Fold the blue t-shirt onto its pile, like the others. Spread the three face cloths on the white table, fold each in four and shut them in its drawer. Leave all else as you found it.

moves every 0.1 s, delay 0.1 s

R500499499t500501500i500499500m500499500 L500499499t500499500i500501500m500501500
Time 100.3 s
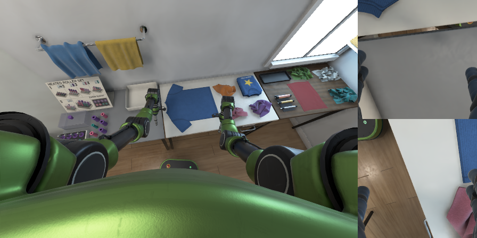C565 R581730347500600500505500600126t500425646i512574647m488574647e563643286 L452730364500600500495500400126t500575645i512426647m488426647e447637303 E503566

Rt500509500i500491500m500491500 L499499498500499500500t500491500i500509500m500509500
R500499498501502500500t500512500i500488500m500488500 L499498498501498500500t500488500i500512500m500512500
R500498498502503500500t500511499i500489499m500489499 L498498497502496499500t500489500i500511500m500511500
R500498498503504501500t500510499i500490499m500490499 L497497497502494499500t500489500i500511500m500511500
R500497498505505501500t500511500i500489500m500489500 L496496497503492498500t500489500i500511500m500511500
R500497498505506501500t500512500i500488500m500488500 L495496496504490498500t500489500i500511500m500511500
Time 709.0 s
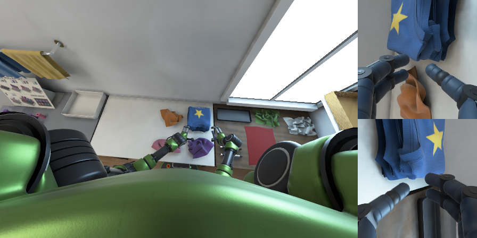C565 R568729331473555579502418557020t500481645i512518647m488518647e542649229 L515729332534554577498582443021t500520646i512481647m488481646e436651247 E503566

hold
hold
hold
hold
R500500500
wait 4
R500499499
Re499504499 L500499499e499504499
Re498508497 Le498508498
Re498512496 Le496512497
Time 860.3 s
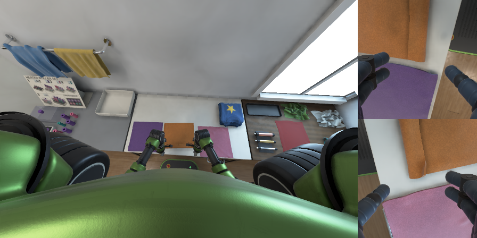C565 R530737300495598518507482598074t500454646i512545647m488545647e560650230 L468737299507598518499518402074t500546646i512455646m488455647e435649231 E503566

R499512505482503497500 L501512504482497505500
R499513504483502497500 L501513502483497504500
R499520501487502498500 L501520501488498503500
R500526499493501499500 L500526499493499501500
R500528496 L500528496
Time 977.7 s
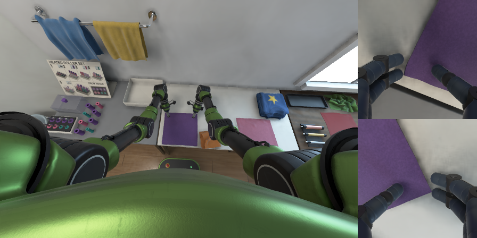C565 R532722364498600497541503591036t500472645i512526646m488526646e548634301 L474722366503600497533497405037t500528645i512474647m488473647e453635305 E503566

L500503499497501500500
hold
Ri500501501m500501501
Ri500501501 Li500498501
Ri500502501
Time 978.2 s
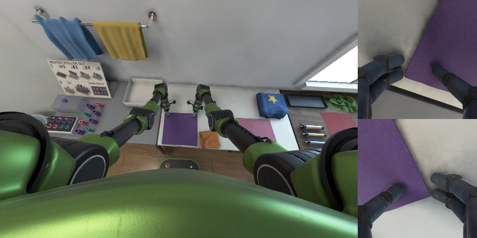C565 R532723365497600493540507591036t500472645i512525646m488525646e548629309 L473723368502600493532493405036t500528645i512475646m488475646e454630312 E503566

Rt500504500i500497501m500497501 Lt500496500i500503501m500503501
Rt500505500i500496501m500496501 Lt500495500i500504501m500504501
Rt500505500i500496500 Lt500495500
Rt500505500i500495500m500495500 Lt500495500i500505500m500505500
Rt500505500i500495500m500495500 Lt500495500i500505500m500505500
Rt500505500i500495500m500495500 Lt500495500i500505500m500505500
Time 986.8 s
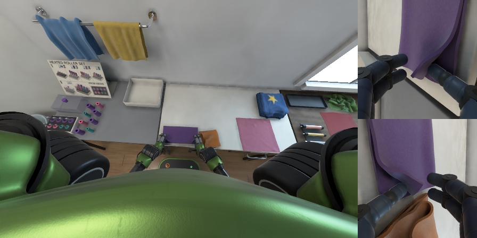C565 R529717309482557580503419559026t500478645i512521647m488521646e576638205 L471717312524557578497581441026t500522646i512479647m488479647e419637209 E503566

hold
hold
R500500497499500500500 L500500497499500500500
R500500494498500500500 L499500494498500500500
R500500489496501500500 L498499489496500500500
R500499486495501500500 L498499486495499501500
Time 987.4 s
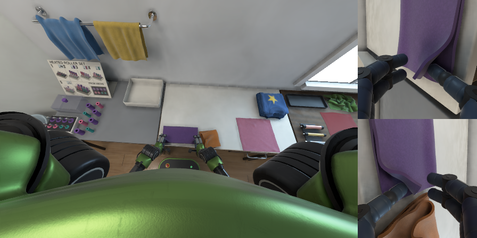C565 R529717308483559579503420560026t500478645i512521647m488521646e577638204 L470718311524559577497580440026t500522646i512479647m488479647e419637209 E503566

R501498484494501500500 L498498485494499501500
R501497485494500499500 L498497486494499501500
R501497489493500499500 L498497489493500501500
R501495493493501500500 L499496492493500501500
R501493497492501500500 L499493497493499501500
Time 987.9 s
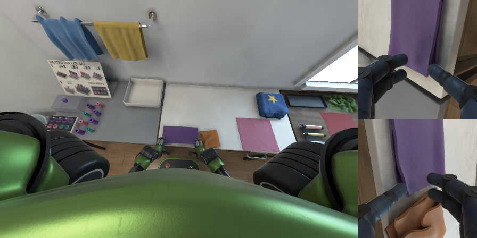C565 R530717302484566573503426567026t500478645i512521647m488521646e580637203 L469717305523566571497574433026t500522645i512479647m488479647e416636208 E503566

R501489500492502499500 L499489500492498502500
R501484502492502498500 L499483501492498502500
R501478502491502498500 L499478502491499502500
R501475503491501499500 L499475503492499502500
R501474503492501499500 L499474504493498502500
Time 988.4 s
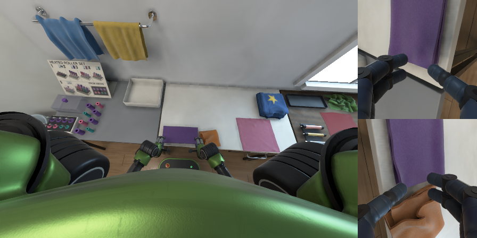C565 R530710301487575564503435576026t500478645i512521647m488521646e576638204 L469710304519575563496565424026t500522645i512479647m488479647e419637208 E503566

R501478504494501499500 L500477504494498502500
R501483503496501499500 L500483504
R501490502 L500490503497500501500
L500496501
L500499500
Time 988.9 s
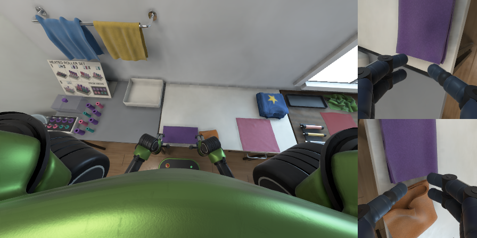C565 R531702302488580559504441581026t500478645i512521647m488521646e572640205 L469702305517580558496559419026t500522645i512479647m488479647e423639210 E503566

hold
hold
R498500501499502500500t500492500i500508500m500509500 L499500501
R496499503499504500500t500487500i500513500m500513500 L497499502
R494498505498506500500 L495498504
R492497506498508500500 L493497506
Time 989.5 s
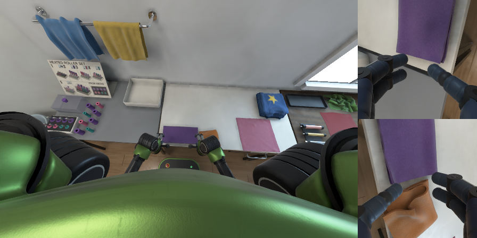C565 R530702303490580559506442581044t500469645i512529647m488530647e573640207 L468702306517580557496558419026t500522645i512479647m488479647e424639210 E503566

R489497507497511500500 L492497507
R486496509497514500500 L490496508
R484497510496516500500 L488496510
R481497511495518500500 L486495512500499501500
R479497512495519501500 L485495513
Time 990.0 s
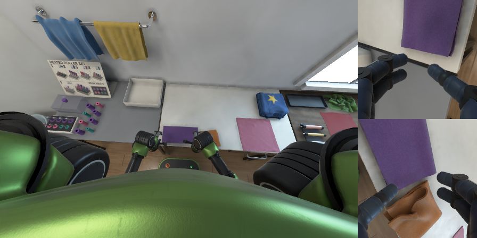C565 R524700307502583555523446581052t500465645i512534647m488534647e573644216 L464700309517580557496558419026t500522645i512479647m488479647e429640209 E503566

R478497512495520501500 L484495513
R478498511495520501500 L484496513
R477498511495520500500 L484496513
R477499510495519500500 L484497513
R476499510495519501500 L484497513
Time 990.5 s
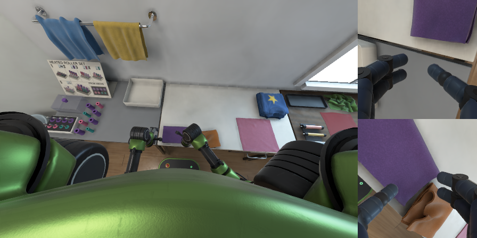C565 R515699312518587545547452574052t500465645i512534647m488534647e567649230 L456698315516580557496559419026t500522645i512479647m488479647e438642212 E503566

R476499509495520502500 L484497513501499501500
R476499508495520502500 L484498513
R475500508495519504500 L484498513
R475502508495519506500 L484498514
R475504508496519507500 L483498514500499501500
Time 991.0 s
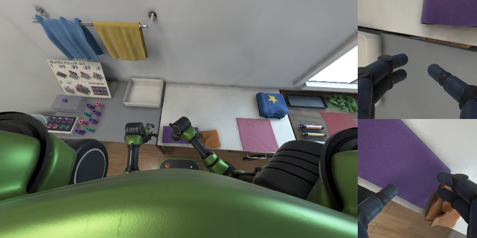C565 R504700316527591531570459559052t500465645i512534647m488534647e558652243 L449697322515580558497559419026t500522645i512479647m488479647e445645217 E503566

R474505507496520508500 L483498514
R473507507496519508500 L483498514
R473509507496519508500 L483498514500500501500
R472511506496519508500 L483499514
R472512506496519507500 L483499515500499501500
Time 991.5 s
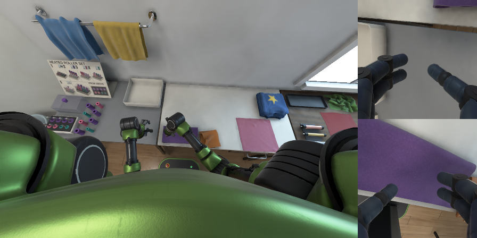C565 R492703319524596517589472536052t500465645i512534647m488534647e551652251 L441697328514580558496559419026t500522645i512479647m488479647e448647224 E503566

R471513505496519507500 L483499515500499501500
R471514505496519507500 L483498514
R473513504497517507500 L484499513
R476512504498515507500 L486499511500499501500
R480511502498513506500 L489499510
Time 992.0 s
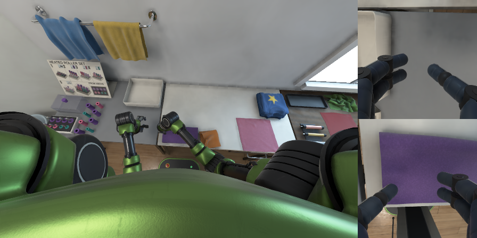C565 R478709321517598504598482510052t500465645i512534647m488534647e545651257 L433696335513580558497559419026t500522645i512479647m488479647e449650233 E503566

R483509501498511505500 L491499508
R487506501499508504500 L493498506
R491505500499506503500 L495499504
L497499502
hold
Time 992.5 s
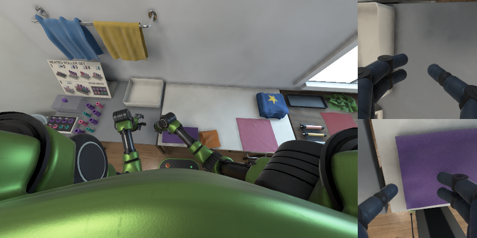C565 R472713322511599499599489496052t500465645i512534647m488534647e543650259 L430696338512581558497559419026t500522645i512479647m488479647e448651238 E503566

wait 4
R501499499 L501499498
hold
hold
hold
R501502499 L501499499
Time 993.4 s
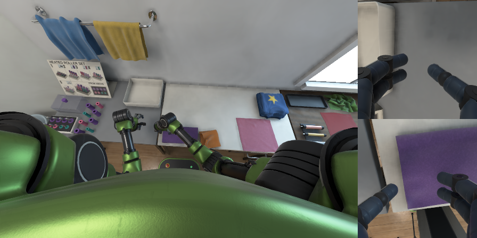C565 R472713322511599499599489496052t500465645i512534647m488534647e543650259 L429696338512581558497559419026t500522645i512479647m488479647e448651238 E503566

R501505498
R501509497
R501511497
R502513497
R502514497
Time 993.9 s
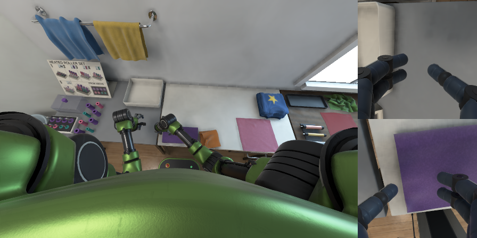C565 R472717321511599499599489496052t500465645i512534647m488534647e543650259 L429696338512581558497559419026t500522645i512479647m488479647e448651238 E503566

R501514497
R501513497
R501511497
R501508497
R501505498
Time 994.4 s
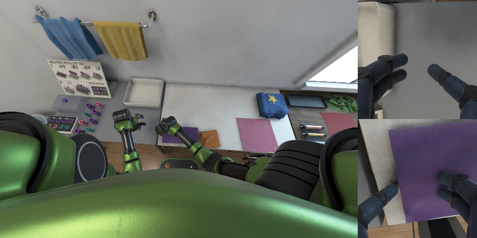C565 R472723320511599499599489496052t500465645i512534647m488534647e543650259 L429696338512581558497559419026t500522645i512479647m488479647e448651238 E503566

hold
hold
R501502499500500499500t500503500i500495499m500496500
R501502499500500498500t500504500m500495500
Ri500495500
R502502498500500498500t500504500i500495500m500495500
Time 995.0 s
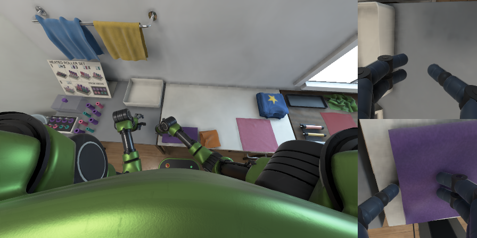C565 R472723321511599500599489496048t500467645i512532646m488532647e542650259 L429696339512581558497559419026t500522645i512479647m488479647e448651238 E503566

R502502498500500498500t500504500m500495500
R502502498500500497500i500495500m500495500
R502502499499500497500t500504501i500495500m500495500
R502502499499500497500i500495500m500495500
R502503499500500497500t500504500i500495500m500495500
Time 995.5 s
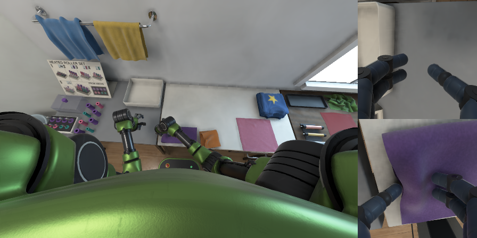C565 R472723320513599500599487496038t500471645i512526646m488526647e542650260 L429696339512581558497559419026t500522645i512479647m488479647e448651238 E503566

R502503498500500496500t500505500i500495500m500495500
R502503498500500496500i500495500m500495500
R502503498500500495500t500504500i500495500m500495500
R502503498500500495500t500504501i500495500m500495500
R502503498499500495500i500495500m500495500
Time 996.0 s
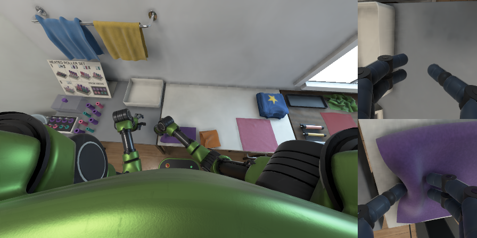C565 R471723321518598500598482496025t500477645i512520647m488520647e540650261 L429696339512581558497559419026t500522645i512479647m488479647e448651238 E503566

R502503499499500494500t500504501i500495500m500494500
R502503499499500493500t500504501i500495500m500494500
R502503498500500492500t500504501i500494500m500494500
R502503498500500492500t500504500i500494499m500494499
R502503498500500494500t500505500i500493499m500493499
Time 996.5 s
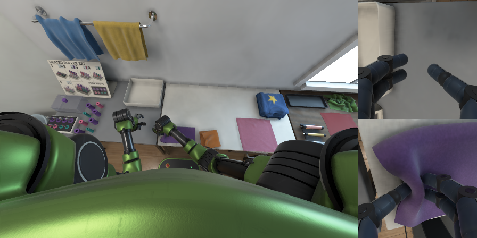C565 R471723321526597499597474496013t500484645i512514647m488513647e537649263 L429696339512581558497559419026t500522645i512479647m488479647e448651238 E503566

Rt500505500i500493499m500493499
Rt500499500m500493499
Rt500505498i500494497m500494497
Rt500515494i500486494m500486494
Rt500524488i500480490m500480490
